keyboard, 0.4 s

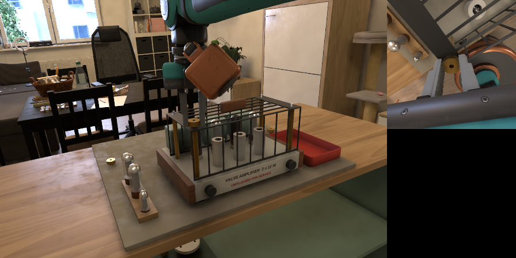R -10 184 555, 0 100 0, 100 0 6, 24. Camera 399, -2 35 94, 100 6 0

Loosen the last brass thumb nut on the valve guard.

> x12
